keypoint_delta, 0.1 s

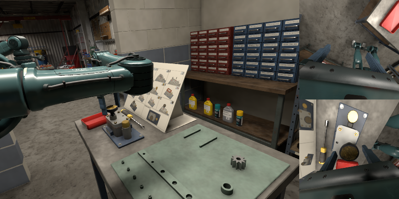R -191 260 688, 0 100 0, -45 0 -89, 78. L -586 162 815, 0 100 0, 82 0 -58, 110. Base. Camera 376, -3 33 94, 99 10 0

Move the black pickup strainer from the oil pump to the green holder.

R500500500482500464518500536 L500500500
